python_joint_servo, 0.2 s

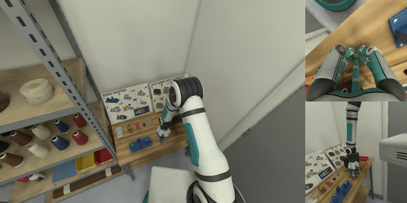R joints -21 54 112 1 14 -8, 477 165 15, 0 0 -100, 88 48 0, 14, tips 0 -15 146, 14 -5 146, 9 12 145, -9 12 146, -14 -5 145. Torso joints 829. Base. Camera 21 197 953, 66 8 -75, 12 -99 0
arm.servo_j([-0.373, 0.948, 1.946, 0.011, 0.246, -0.138])
arm.gripper.move(0.014)
arm.move_thumb(0.000, -0.015, 0.146)
arm.move_index(0.014, -0.005, 0.146)
arm.move_middle(0.009, 0.012, 0.145)
arm.move_ring(-0.009, 0.012, 0.146)
arm.move_little(-0.014, -0.005, 0.145)
torso.move(0.829)
base.move(0.000, 0.000, 0.000)

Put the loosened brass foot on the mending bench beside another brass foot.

arm.servo_j([-0.373, 0.948, 1.946, 0.008, 0.248, -0.127])
arm.gripper.move(0.000)
arm.move_thumb(0.000, -0.014, 0.145)
arm.move_index(0.014, -0.005, 0.145)
arm.move_middle(0.008, 0.011, 0.145)
arm.move_ring(-0.009, 0.011, 0.145)
arm.move_little(-0.013, -0.005, 0.145)
